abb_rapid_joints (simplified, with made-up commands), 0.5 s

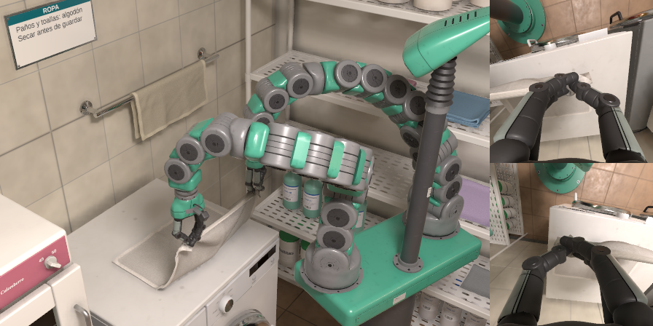R joints -92 8 18 14 -33 31 -50, 300 310 1056, 0 0 -100, -55 84 -1, 0, tips 0 -5 145, 12 -8 142, -12 9 147. L joints 42 -2 27 24 -54 31 -121, 201 596 1054, 0 0 -100, -8 100 0, 0, tips 0 4 145, 12 3 145, -12 -10 147. Camera -899 1138 2051, 71 -46 -53, -55 -84 0
T_ROB_R: MoveAbsJ [-92.2,8.3,18.4,14.1,-33.3,31.0,-50.5], v10, fine, tool0;
T_ROB_R: g_MoveTo 0.0;
T_ROB_R: Set_thumb [0.0,-5.1,144.6];
T_ROB_R: Set_index [11.5,-8.4,142.4];
T_ROB_R: Set_middle [-11.5,8.9,146.9];
T_ROB_L: MoveAbsJ [41.5,-2.0,27.1,24.2,-53.7,30.7,-121.1], v10, fine, tool0;
T_ROB_L: g_MoveTo 0.0;
T_ROB_L: Set_thumb [0.0,4.1,144.5];
T_ROB_L: Set_index [11.5,2.6,145.1];
T_ROB_L: Set_middle [-11.5,-10.2,146.6];

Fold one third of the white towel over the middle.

T_ROB_R: MoveAbsJ [-93.6,10.6,22.5,12.9,-34.1,30.3,-55.5], v200, fine, tool0;
T_ROB_R: Set_thumb [0.0,16.8,131.3];
T_ROB_R: Set_index [11.5,-17.5,136.6];
T_ROB_R: Set_middle [-11.5,-11.9,136.6];
T_ROB_L: MoveAbsJ [42.6,1.1,26.5,25.5,-54.9,28.0,-118.0], v150, fine, tool0;
T_ROB_L: g_MoveTo 0.2;
T_ROB_L: Set_thumb [0.0,-17.8,130.8];
T_ROB_L: Set_index [11.5,18.2,135.2];
T_ROB_L: Set_middle [-11.5,10.8,136.9];
